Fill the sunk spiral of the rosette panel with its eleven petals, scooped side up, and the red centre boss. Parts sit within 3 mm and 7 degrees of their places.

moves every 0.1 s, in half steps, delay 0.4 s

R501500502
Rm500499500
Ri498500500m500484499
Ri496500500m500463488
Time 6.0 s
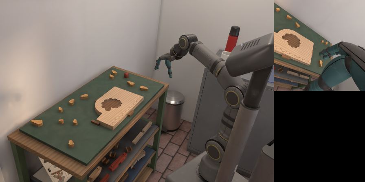C532 R548650535500600500438500579081t513490603i518589604m503590605e608627455

Ri496500500m501453468
Ri497500500m502465463
hold
Rm501496488
Rm500498494
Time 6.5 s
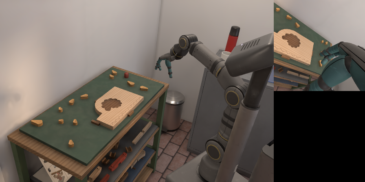C532 R548650535500600500438500579065t513490603i514589604m504545585e608627455

Rm500500496
R499494503m500500497
R499480503e498482501
R499462503e498464501
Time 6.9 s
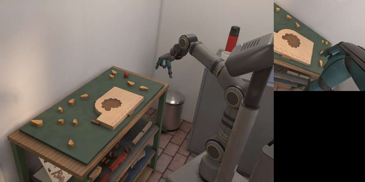C532 R548650535500600500438500579060t513489603i513589604m505536565e608627455

R501448502e500448500
R501446502e502442499
R501456502e502452499
hold
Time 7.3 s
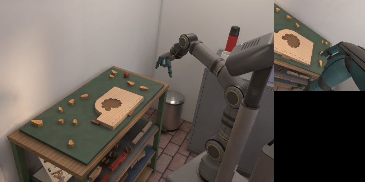C532 R548646535500600500438500579061t513489603i513589604m505537563e608626455

hold
hold
hold
hold
